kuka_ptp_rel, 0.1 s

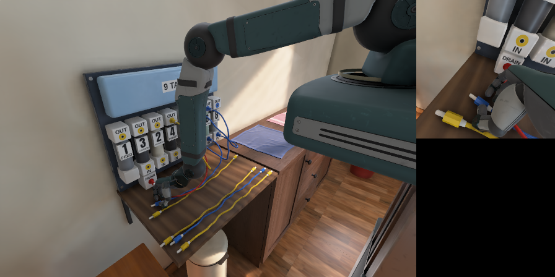R joints -23 91 87 -41 37, 543 236 3, 4 41 -91, 99 -10 0, 10, tips 18 29 107, 17 65 108, 6 43 74. Torso joints 920. Camera 13 476 550, 64 -62 -45, -70 -71 -2

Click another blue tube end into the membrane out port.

PTP_REL {A1 0.11, A2 0.38, A3 -0.75, A4 0.39, A5 0.04}
GRIP(10.5)
